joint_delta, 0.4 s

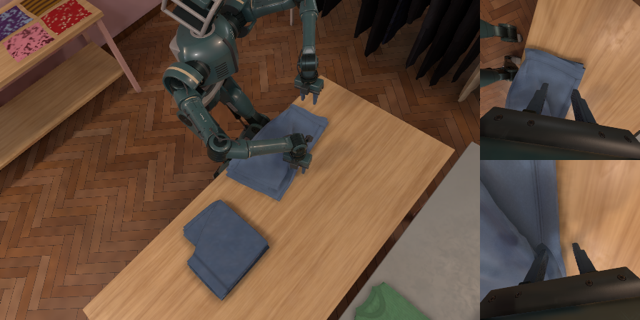R joints 84 36 -101 77 -92 75 129, 544 -219 821, 1 0 -100, 100 5 1, 48. L joints 111 18 -113 91 -73 72 -26, 480 43 960, 7 -2 -100, 100 -6 7, 45. Torso joints 364. Base. Camera 790 -848 2135, -33 37 -87, 87 47 -12

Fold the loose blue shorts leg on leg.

R498493501486501499493484
